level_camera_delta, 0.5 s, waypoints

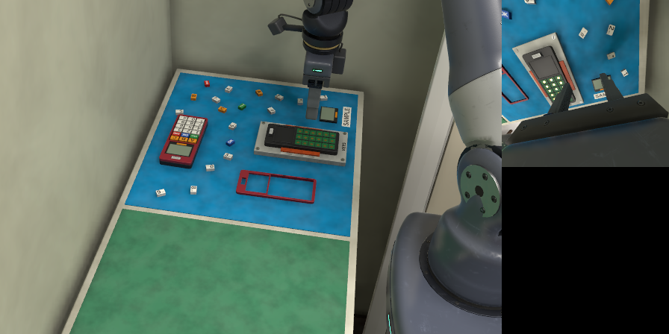R 149 723 1003, 0 100 0, 15 0 99, 56. Base. Camera 772, 3 66 75, 100 -5 0

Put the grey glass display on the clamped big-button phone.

R537520527500500500500 B500500500
